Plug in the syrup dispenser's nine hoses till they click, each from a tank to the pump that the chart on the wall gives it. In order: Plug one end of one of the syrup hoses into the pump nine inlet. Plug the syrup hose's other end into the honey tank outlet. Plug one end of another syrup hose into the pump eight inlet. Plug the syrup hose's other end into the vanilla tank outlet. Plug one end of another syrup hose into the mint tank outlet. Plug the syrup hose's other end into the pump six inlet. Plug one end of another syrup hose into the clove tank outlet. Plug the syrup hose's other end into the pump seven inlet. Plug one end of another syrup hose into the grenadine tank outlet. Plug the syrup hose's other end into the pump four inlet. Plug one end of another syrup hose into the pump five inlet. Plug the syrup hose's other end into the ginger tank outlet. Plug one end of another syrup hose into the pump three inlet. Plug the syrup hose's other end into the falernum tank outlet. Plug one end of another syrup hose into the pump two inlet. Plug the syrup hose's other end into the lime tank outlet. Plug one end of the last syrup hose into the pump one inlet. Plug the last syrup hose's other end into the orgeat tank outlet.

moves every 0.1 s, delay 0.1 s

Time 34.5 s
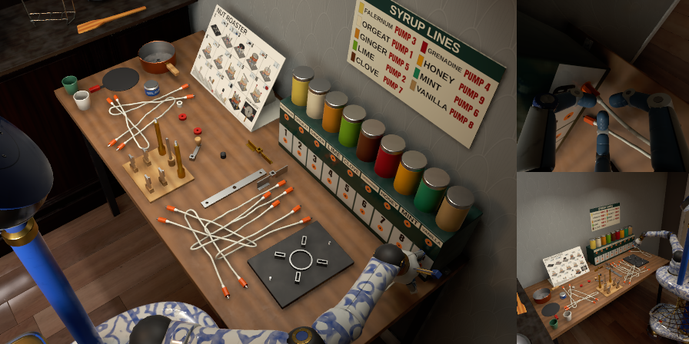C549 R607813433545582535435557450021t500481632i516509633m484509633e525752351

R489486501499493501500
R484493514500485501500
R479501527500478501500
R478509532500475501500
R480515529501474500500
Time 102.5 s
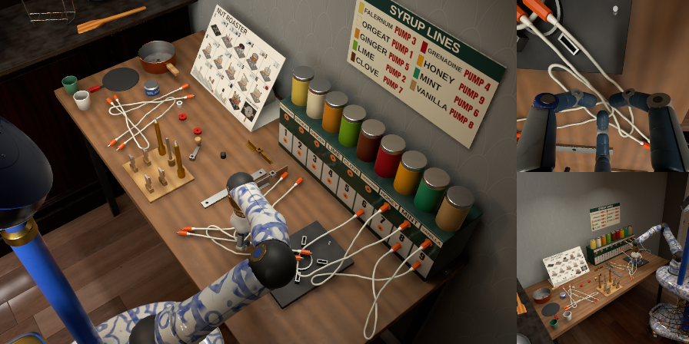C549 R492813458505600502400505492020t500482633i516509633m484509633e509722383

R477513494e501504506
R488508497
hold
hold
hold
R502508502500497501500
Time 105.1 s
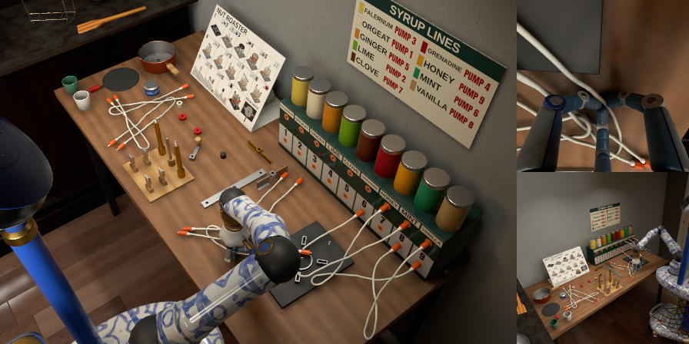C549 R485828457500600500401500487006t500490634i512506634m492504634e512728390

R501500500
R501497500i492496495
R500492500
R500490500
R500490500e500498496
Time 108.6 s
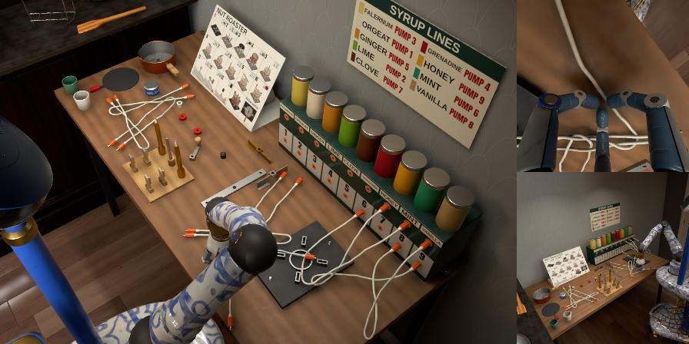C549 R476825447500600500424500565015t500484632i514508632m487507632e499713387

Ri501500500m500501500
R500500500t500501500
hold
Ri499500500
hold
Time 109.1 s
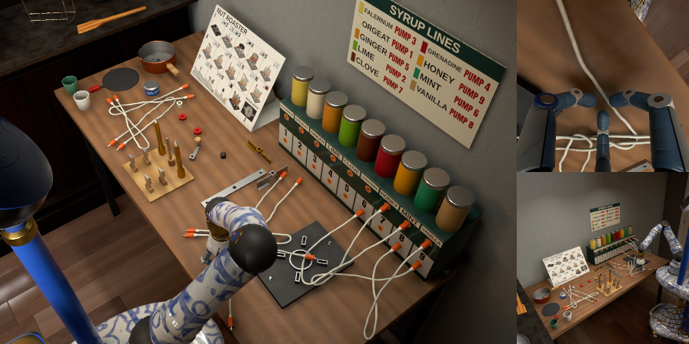C549 R476825447500600500424500565021t500481632i516509632m484509632e499713387

hold
hold
R502505497500496500500
R505509493500492500500
R509506486500489500500
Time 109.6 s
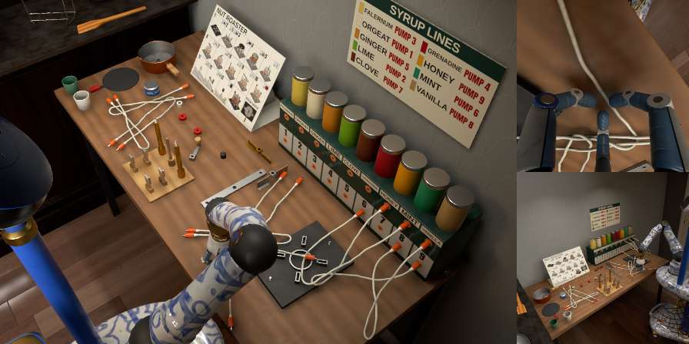C549 R477826446500600500422500563020t500482632i515509632m484509632e500713387

R513502480500487500500
R516500478500488500500
R518500478500490500500e507502474
R519500479500491500500
R518500479499492500500
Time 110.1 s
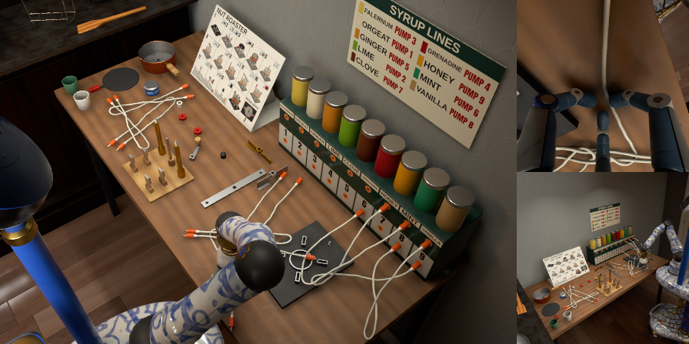C549 R485828435500600501410500543020t500482632i515510632m484509632e504714373

R518499479499492500500
R518497480500493500500
R512486487500495500500i501499500
R505475495e490492481
R501473499e489491485
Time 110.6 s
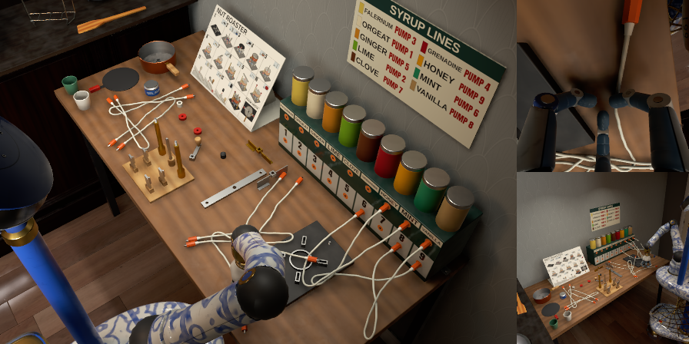C549 R494825426500600501405499532020t500482632i515509632m484509632e503713362

R500476500e491492489
R500486500e495496494
Re499499498
R500499501
hold
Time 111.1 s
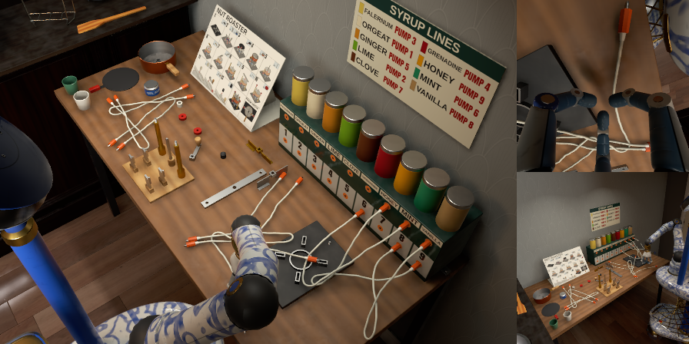C549 R494816426500600500405500532021t500482632i516509632m484509632e499709357

R500499501
R505495503500500499500
R511490507500500498500
R519488513498499492500
R528488519496498486500
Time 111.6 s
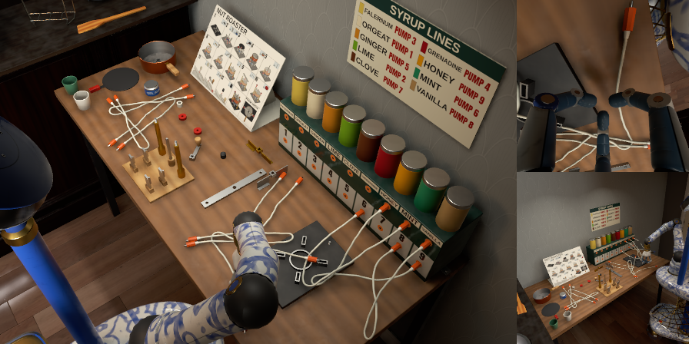C549 R496813427501600500405501532021t500482632i516509632m484509632e499709357

R534492523495498483500e496496533
R538496523495498482500e500501534
R540499523495497482500e502505534
R540500522495497482500e504508533
R539500521495498482500e504510532
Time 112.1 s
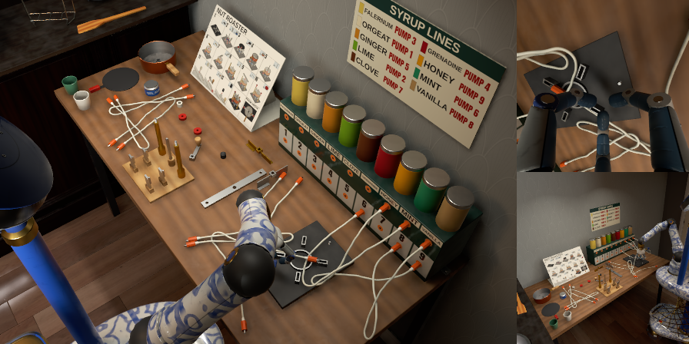C549 R518810440533594491410534526021t500482632i516509632m484510632e499710378

R534500518495498483500e503510529
R526501514497499488500
R518502510499499492500
R509502505
hold
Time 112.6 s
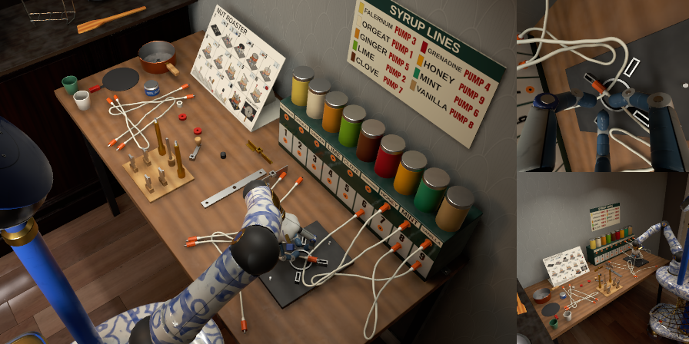C549 R533810448552585487418553521021t500482632i516509632m484510632e500714387

hold
hold
R499507500
R498515500
R497518500
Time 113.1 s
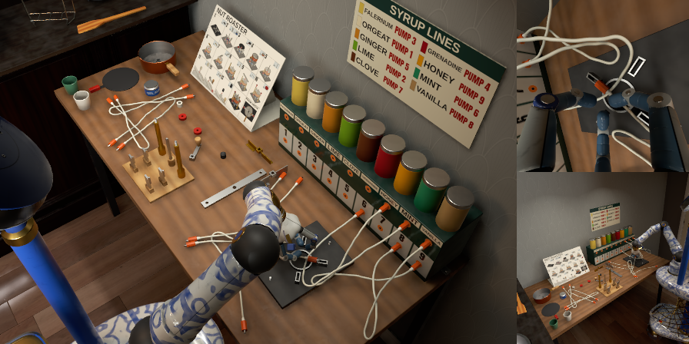C549 R533811448553584487419554521021t500482632i516509632m484510632e501715388

R497516500
R498514500499501500500
R500512500
R500506500500500500500
hold
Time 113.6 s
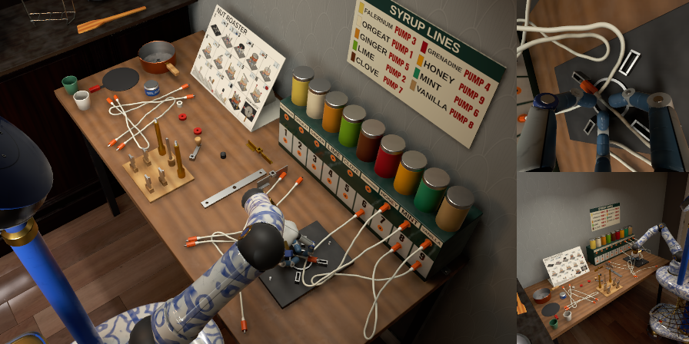C549 R532820448553584486419555521021t500482632i516509632m484510632e503719392

hold
R500500500t500503500i498499500m502498500
Rt500505500i496498500m504497500
Ri496498500
Rt500504500i496498500m504498500
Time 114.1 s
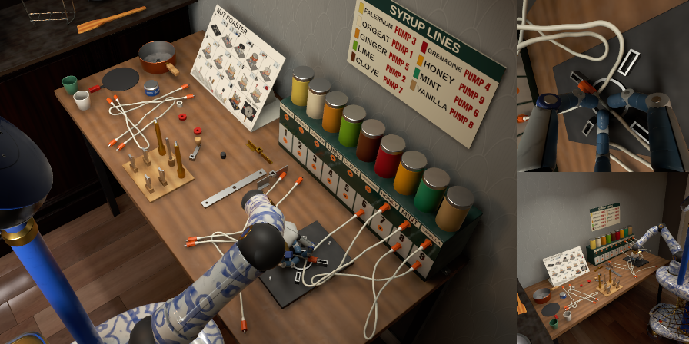C549 R532820448553584486419555521014t500485632i514507632m487508632e503719392

Rt500504500i496498500m504498500
Rt500504500i496498500m504498500
Rt500504500i496498500m504497500
Rt500504500i496498500m504497500
Rt500505500i496498500m504497500
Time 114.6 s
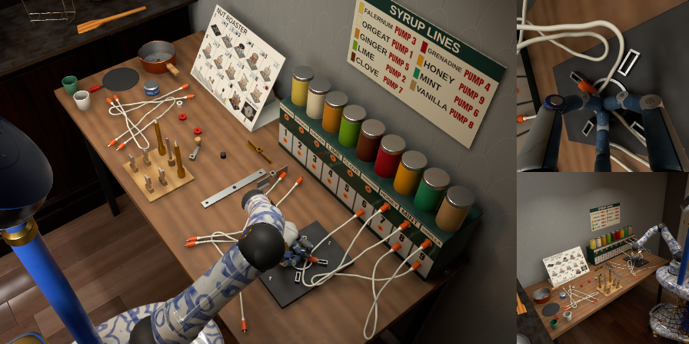C549 R532820448553584486419555521002t500491632i508505633m492504633e503719392

Rt500505500i495497500m505497500
Rt500506499i495497499m506497499
R501496500t500507499i494496498m507496498
R501491500t500504497i495497496m505497496
R501487499t500506495i492494493m509495493
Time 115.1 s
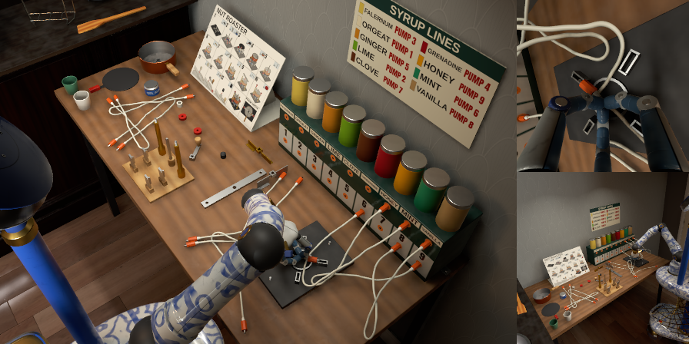C549 R532819449553584486419554521000t500495635i507505636m493504636e503719392

R501484499t500507495i491494493m509494493e497493493
R500482500e497493493
R500483500
R500490500
hold
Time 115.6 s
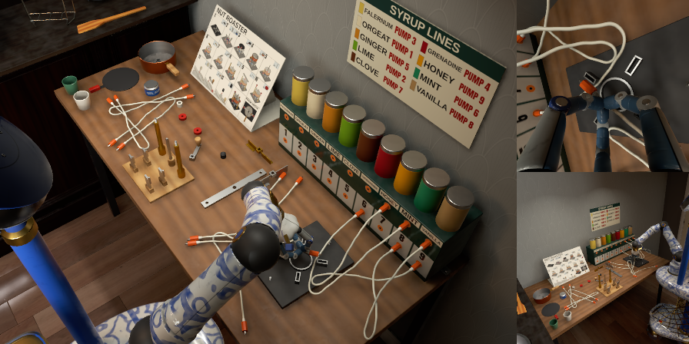C549 R532810448553584486419555521000t500495635i507505635m493504636e501714388

hold
hold
hold
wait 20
R500499509500497500500
R499499520500493501500
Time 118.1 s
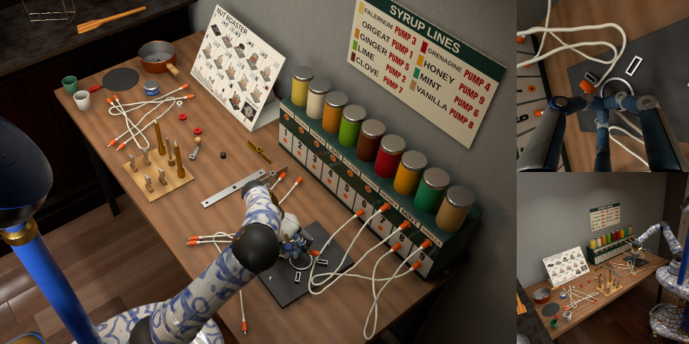C549 R532810448553584486419555521000t500495635i507505635m493504636e500714388

R498500527500488502500
R498501530501485502500
R499503532501483502500
R499504532501483501500
R499505532501484501500
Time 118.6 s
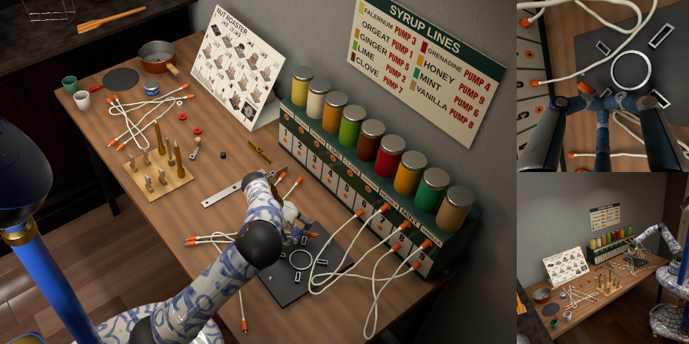C549 R532811463552585498415552502000t500495635i507505635m493504636e502718393

R499506531501484500500e507514509
R499509531501484499500
R500511530501485499500
R500513530501485499500
R500514529501486498500
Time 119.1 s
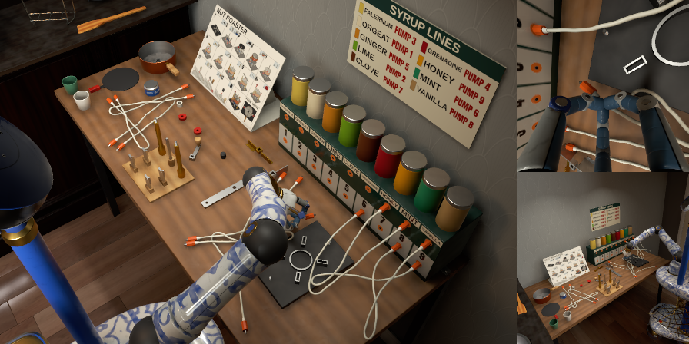C549 R531815481550586513418552477000t500495635i507505635m493504636e505726399

R499515527502487498500
R499516524502489498500
R500516515501494499500
R500514506t500506495
R500508501t500502496i496497495m505497494
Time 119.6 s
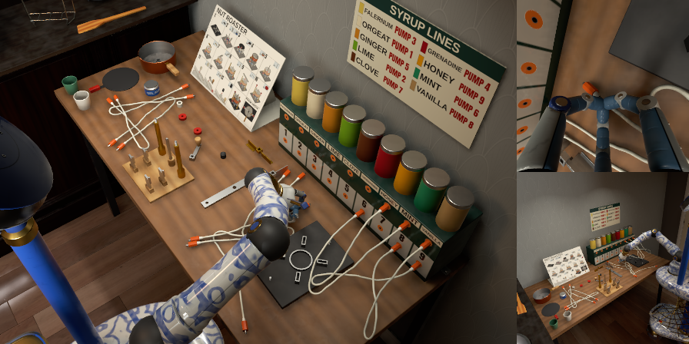C549 R531824494548584524425554462000t500495635i507505635m493504636e507734407

Rt500493498i503501497m497502496
Rt500488499i508504497m492505497
Rt500489500i509505499m491505499
hold
Rm497502500
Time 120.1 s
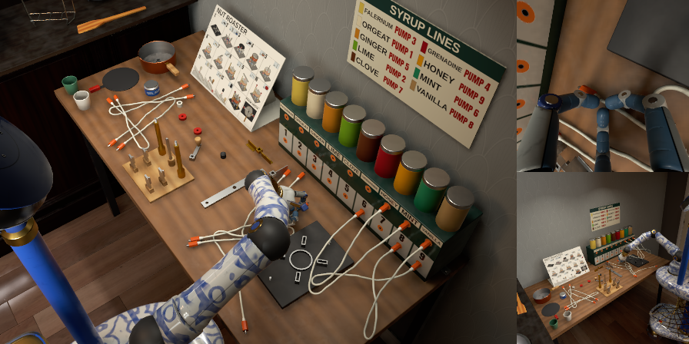C549 R531826495548584525425554462014t500484633i513507632m487507632e507735407

Ri501500500
hold
hold
R500498500
R500494500
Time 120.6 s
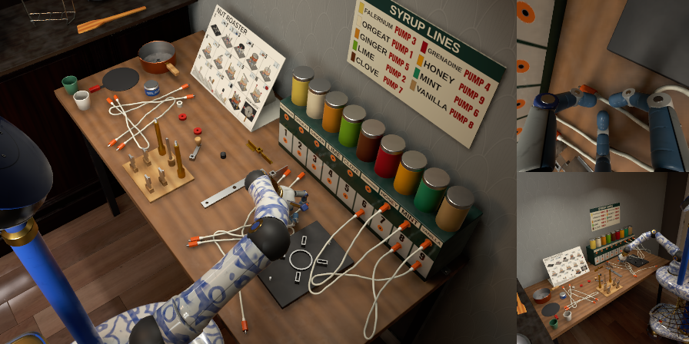C549 R531826495548584525425554462021t500481633i516509632m484509632e507735407

R500489500
R500487500500499499500
R501486500501500499500
R502485499501500498500
R503486499501500497500e500495495
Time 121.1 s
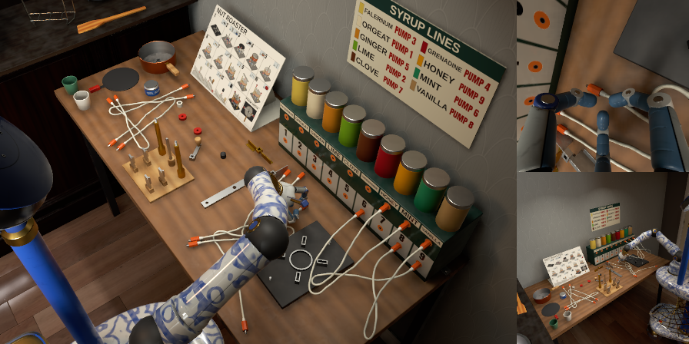C549 R531820495549583526426555462021t500481633i516509632m484509632e506732406

R502491500e501498497
hold
hold
hold
R503507501500492500500
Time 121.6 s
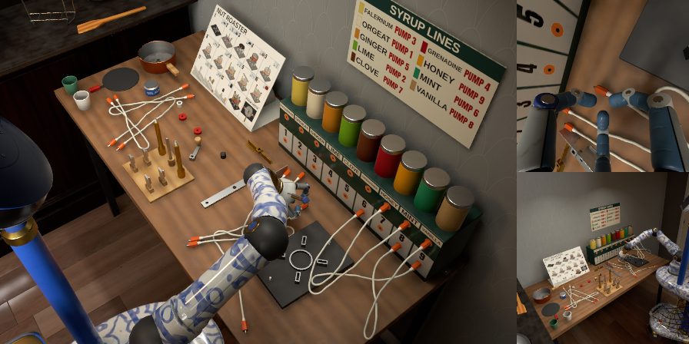C549 R532816495551582526427558462021t500481633i516509632m484509632e506731404

R506513503500484500500
R508516503500481500500
R507517504500482500500
R505517503501489501500
R503516502501496501500
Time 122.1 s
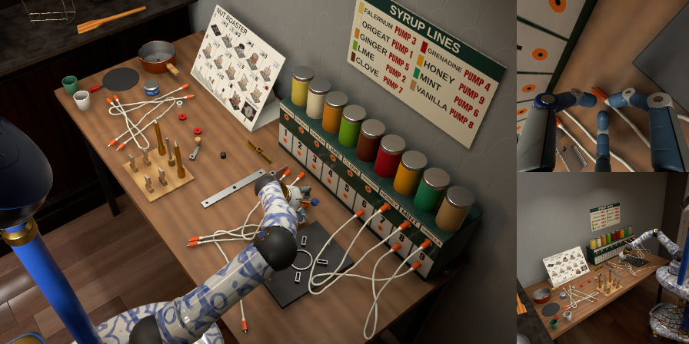C549 R535824497542582539440557444021t500481633i516509632m484509632e511734400

R501509501
R500503500
Rt500501500i496498500m504498501
Rt500501500
Ri496498500
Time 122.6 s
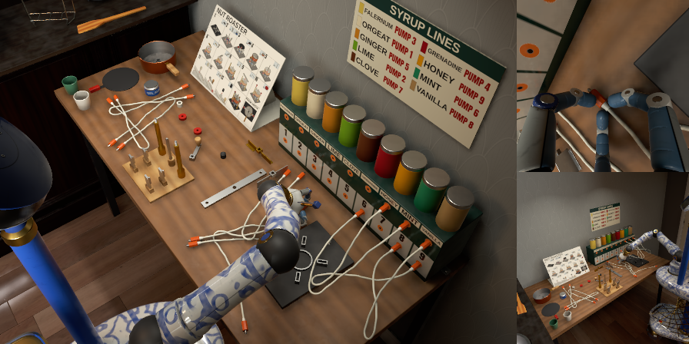C549 R535827497541582540441558443018t500481633i514508632m486508633e512737400

Ri496498500m505498500
Ri496498500m505498500
Ri496498500m502499500
Rt500502499i498500499m502499498
Rt500504498i496498497m505498496
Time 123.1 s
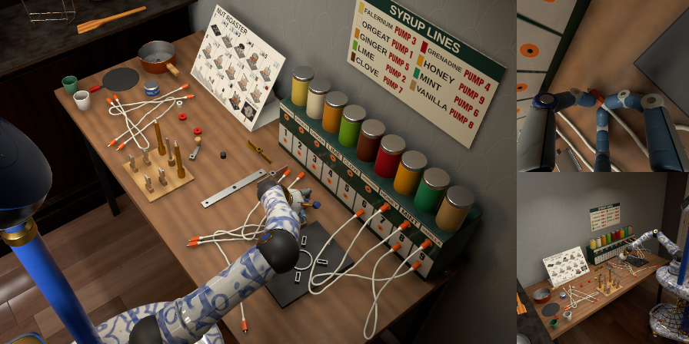C549 R535827497541582540441558443013t500481633i511505633m489506634e512737400

R500500500i495498496
R500497500m506498496
R501493500
R501490500t500502499m505498497
R500490500
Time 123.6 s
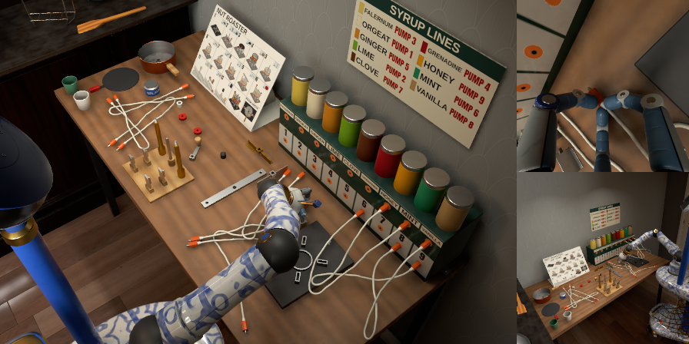C549 R536825497541582540441557443009t500484631i510505632m490505632e512736400

R500490500i495498497
R500492500
R500496500t500501500
Rm506498497
hold
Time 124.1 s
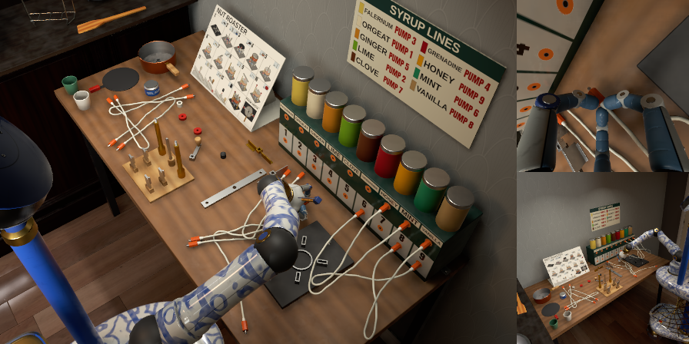C549 R535821497541582540441557443008t500485630i510505632m490505632e511734399

Rt500501500
R503495499t500505498i490496494m510495493
R508486499500501500500t500506497i488494491m512494491
R515476498500502500500t500507497i487494491m513494490
R522469497500503500500t500506497i486493489m514493489e500493490
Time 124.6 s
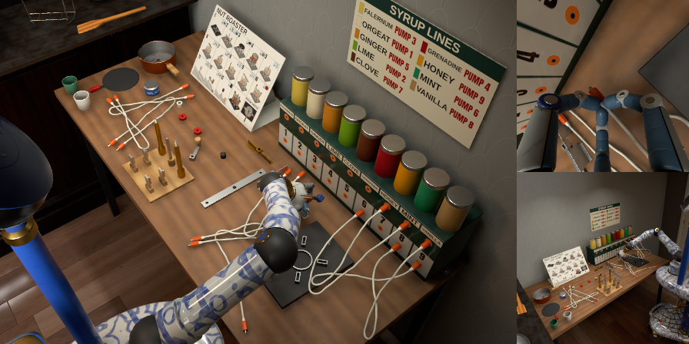C549 R538817497542582539440557444006t500488629i510504632m491504633e511733398

R527463497500504499500t500504499i485494490m515494489e500494490
R528461496500505500500t500504499i484494489m516494488
R526461496500504500500i483494488m517494488
R524462495500504499500t500506497i482493486m518493486
R521467495500504499500t500505498i484494487m517494487
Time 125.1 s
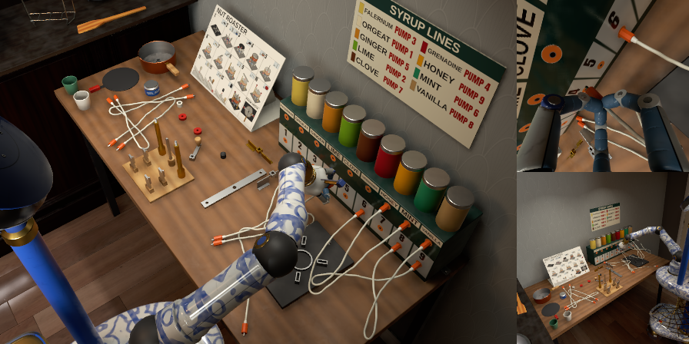C549 R552797494545582536437558448002t500491628i509502633m491502633e510729393

R518476498500503500500
R512486499501502500500
R505494500i483494487
hold
hold
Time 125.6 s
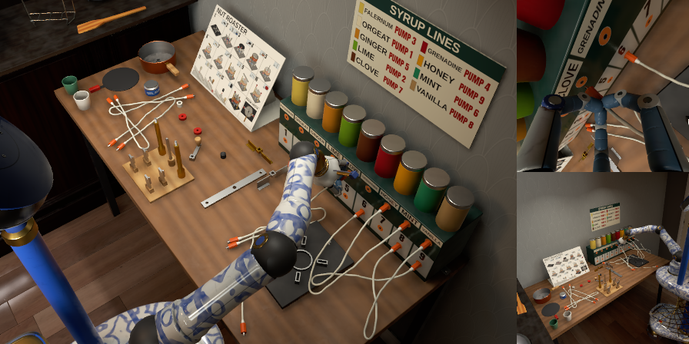C549 R559787493546581535435558452002t500492628i509502633m491502633e510728393

hold
hold
R501500500
R504500502500499499500
R507501504500498499500
R508501504
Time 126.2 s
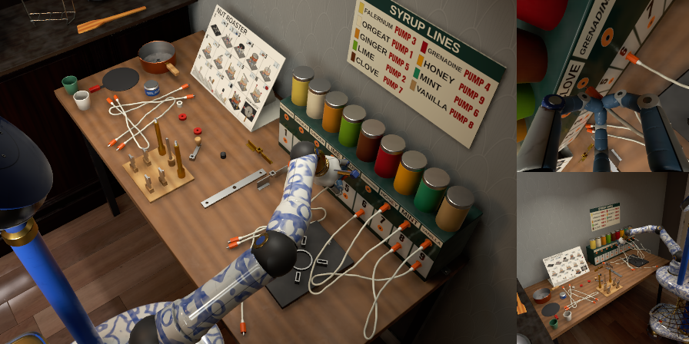C549 R560788494547581536436559451002t500492629i509502633m491502634e510728393

R508500504
R508500505t500505497i482493486m518493485
R509501505t500506496i481492484m520491483
R511501506t500507496i479490482m522490482
R512501507t500508495i478489481m523489480
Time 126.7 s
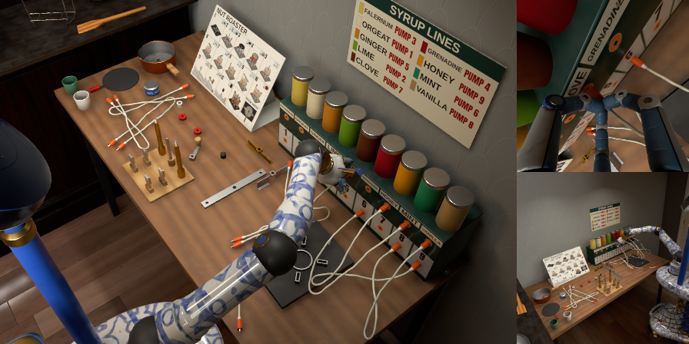C549 R563788496546581536436559450001t500493628i509503633m491503634e511731396

R509502505
R508502504
R503502501
R498501498
R497501498
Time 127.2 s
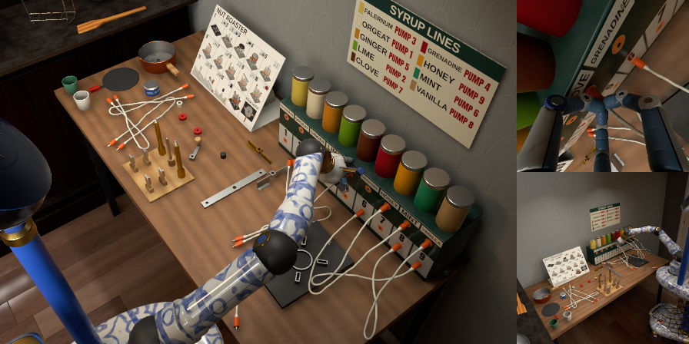C549 R564787496547581536436559450001t500494629i509504634m491503634e511731396

Rt500508494i477489480
hold
Rt500509494m523490479
Ri478490480
R499500499t500505496i484494485m517494485
